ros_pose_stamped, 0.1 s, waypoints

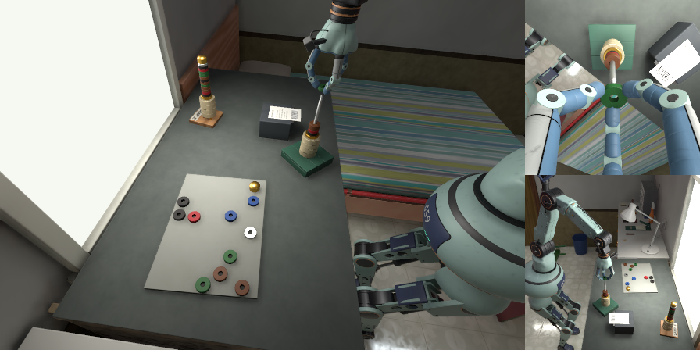R 413 -165 268, 1 0 -100, 34 -94 0, 24, tips 0 -18 146, 18 11 146, -19 11 146. Base. Camera 445 460 573, 12 -66 -74, -97 -24 5
pose: {position: {x: 0.4132, y: -0.1651, z: 0.2685}, orientation: {x: 0.985, y: 0.171, z: 0.002, w: 0.001}}
gripper: {position: 0.0244}
thumb: {thumb_x: 0.0000, thumb_y: -0.0184, thumb_z: 0.1462}
index: {index_x: 0.0175, index_y: 0.0107, index_z: 0.1460}
middle: {middle_x: -0.0187, middle_y: 0.0110, middle_z: 0.1463}
base: {forward: 0.0000, left: 0.0000, turn_left: 0.000}

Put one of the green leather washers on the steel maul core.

pose: {position: {x: 0.4139, y: -0.1631, z: 0.2509}, orientation: {x: 0.985, y: 0.171, z: 0.001, w: -0.001}}
gripper: {position: 0.0106}
thumb: {thumb_x: 0.0000, thumb_y: -0.0061, thumb_z: 0.1408}
index: {index_x: 0.0009, index_y: 0.0031, index_z: 0.1380}
middle: {middle_x: -0.0022, middle_y: 0.0012, middle_z: 0.1378}
base: {forward: -0.0006, left: -0.0007, turn_left: 0.000}
